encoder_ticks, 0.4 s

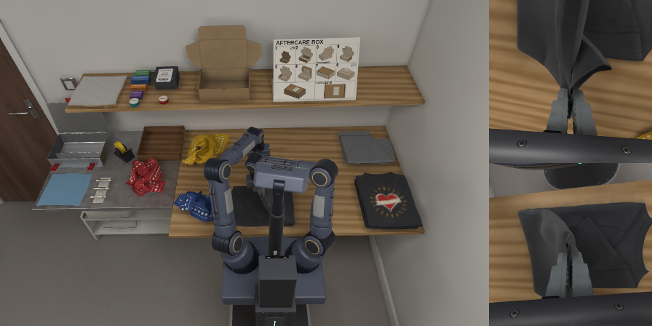R joints -46 29 11 94 -20 83 65, 308 45 1055, -1 -14 -99, 1 99 -14, 4. L joints -27 31 -2 80 -14 67 29, 510 42 1056, 14 -14 -98, 1 99 -14, 6. Torso joints 488. Base. Camera -720 77 2449, 66 3 -75, 1 -100 -3
1527,2376,2176,3123,1817,2988,2784,4,1736,2398,2021,2964,1887,2813,2381,6,488,0,0,2048

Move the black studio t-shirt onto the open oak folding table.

1475,2510,2167,3063,1792,2969,2848,1,1850,2381,2028,3039,1943,2736,2267,7,488,0,0,2048
